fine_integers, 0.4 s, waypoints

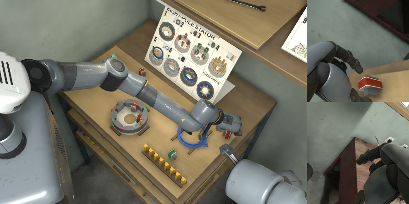R 556 -245 494, 0 0 -100, 100 0 0, 71, tips 17 -13 122, 29 105 124, 6 44 75, -13 40 67. L 728 135 66, 22 25 -94, -87 48 -8, 30, tips 17 -14 124, 26 -77 125, 6 -44 75, -13 -40 66. Base. Camera 240 -393 1200, 17 55 -82, 95 -31 -1
55553,-24453,49355,-22201,-22208,3,7093,1681,-1295,12185,2895,10489,12353,560,4408,7540,-1305,3979,6731,72764,13492,6551,-14445,24191,1450,2955,1693,-1438,12372,2625,-7678,12508,560,-4407,7481,-1310,-4016,6640,0,0,0

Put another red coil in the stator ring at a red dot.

55490,-24307,49414,-22205,-22215,7,7091,1682,-1267,12195,2905,10494,12350,560,4407,7530,-1313,3966,6756,72719,13663,5525,-14440,24174,1415,2022,1699,-2030,12373,2595,-6860,12507,560,-4397,7423,-1314,-4015,6650,2,1,-2
